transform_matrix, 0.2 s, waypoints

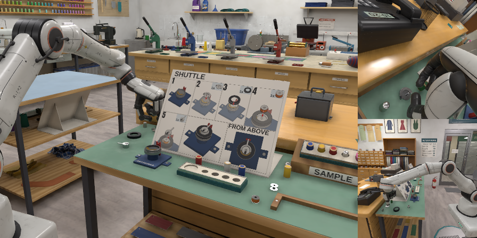R 789 -84 42, 2 -8 -100, 25 -96 9, 5, tips 25 48 155, 25 85 156, 9 62 106, -14 57 94, -30 56 85. Camera -317 -595 447, 89 33 -31, 35 -94 2
matrix: 0.968 0.250 0.024 0.789 0.252 -0.964 -0.082 -0.084 0.002 0.085 -0.996 0.042; gripper: 0.005; thumb: 0.025 0.048 0.155; index: 0.025 0.085 0.156; middle: 0.009 0.062 0.106; ring: -0.014 0.057 0.094; little: -0.030 0.056 0.085

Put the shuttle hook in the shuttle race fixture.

matrix: 0.968 0.251 0.028 0.793 0.253 -0.964 -0.082 -0.085 0.007 0.087 -0.996 0.024; gripper: 0.004; thumb: 0.024 0.048 0.155; index: 0.025 0.085 0.157; ring: -0.015 0.057 0.093; little: -0.030 0.056 0.084
